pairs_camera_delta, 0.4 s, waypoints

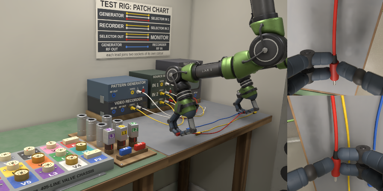R 517 95 1400, -3 95 32, -66 -26 70, 4, tips 0 -10 125, 12 11 129, -12 12 130. L 141 157 1068, -17 96 23, 66 28 -70, 4, tips 0 10 126, 12 -11 129, -12 -11 130. Base. Camera 413, 3 -98 -21

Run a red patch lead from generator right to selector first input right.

R: position x=-22 y=-20 z=-2 rotation rx=+2.6 ry=-9.0 rz=+1.8 grip=-4 thumb thumb_x=+0 thumb_y=+7 thumb_z=-4 index index_x=+0 index_y=-7 index_z=-4 middle middle_x=+0 middle_y=-9 middle_z=-5 | L: position x=-2 y=-20 z=+16 rotation rx=+0.6 ry=+7.5 rz=+4.3 grip=-4 thumb thumb_x=+0 thumb_y=-9 thumb_z=-5 index index_x=+0 index_y=+8 index_z=-4 middle middle_x=+0 middle_y=+10 middle_z=-5 | base forward=+0 left=+0 turn_left=+0.0
